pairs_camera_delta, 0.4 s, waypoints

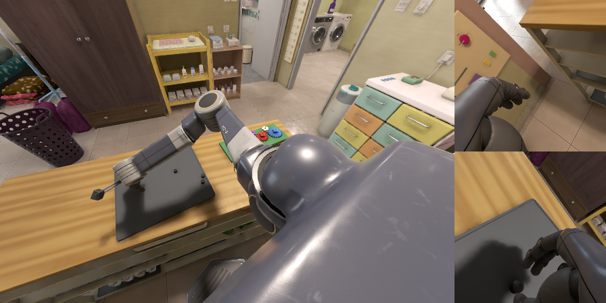R -375 147 640, 0 67 74, -73 -51 46, 32, tips 15 24 124, 24 71 125, 6 71 125, -10 40 66, -21 39 59. L -494 513 272, 0 67 74, 98 13 -12, 96, tips 15 12 123, 21 -106 124, 4 -106 125, -13 -107 122, -28 -104 102. Base. Head -50 48. Camera 1422, 0 -67 -74

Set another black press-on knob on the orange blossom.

R: position x=+0 y=+2 z=+1 rotation rx=-0.1 ry=-0.1 rz=+0.1 grip=-4 thumb thumb_x=+0 thumb_y=+3 thumb_z=+0 index index_x=+0 index_y=-5 index_z=+1 middle middle_x=+0 middle_y=-4 middle_z=+1 ring ring_x=+0 ring_y=+0 ring_z=+0 little little_x=+0 little_y=+0 little_z=+0 | L: position x=+1 y=-1 z=+0 rotation rx=+0.0 ry=+0.6 rz=+0.5 | base forward=+0 left=+0 turn_left=+0.0
